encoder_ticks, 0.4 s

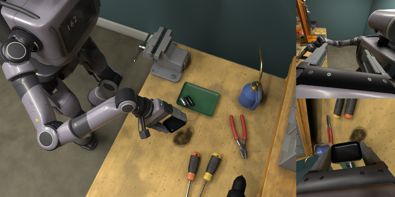R joints 56 36 -39 97 -135 74 95, 614 -209 998, 70 24 -67, -53 -46 -72, 77. L joints 69 35 -17 93 -42 86 -34, 375 151 1290, -29 -96 -7, -95 29 -6, 94. Torso joints 354. Camera 690 -606 1901, -19 44 -88, 92 40 0
2682,2457,1601,3153,515,2891,3133,77,2838,2441,1857,3105,1570,3030,1659,94,354

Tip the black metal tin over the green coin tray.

2648,2647,1548,3251,522,2815,2786,71,2838,2441,1857,3105,1570,3030,1659,94,354
